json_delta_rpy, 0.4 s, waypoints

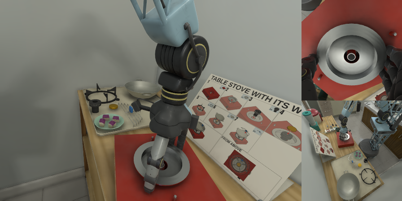R 664 190 100, 1 0 -100, 50 87 0, 149, tips 0 -87 176, 30 81 178, 0 85 178, -30 79 179. Base. Camera 558 -128 415, 15 90 -41, 99 -11 12

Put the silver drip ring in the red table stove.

{"arm": {"position": {"x": 0.2, "y": 0.0, "z": -2.1}, "rotation": {"roll": 0.0, "pitch": -0.1, "yaw": 0.0}, "grip": 0.88, "thumb": {"thumb_x": 0.0, "thumb_y": 3.9, "thumb_z": 1.0}, "index": {"index_x": 0.0, "index_y": -2.1, "index_z": 1.0}, "middle": {"middle_x": 0.0, "middle_y": -3.1, "middle_z": 1.5}, "ring": {"ring_x": 0.0, "ring_y": -1.1, "ring_z": 1.0}}, "base": {"forward": -0.1, "left": 0.0, "turn_left": 0.0}}
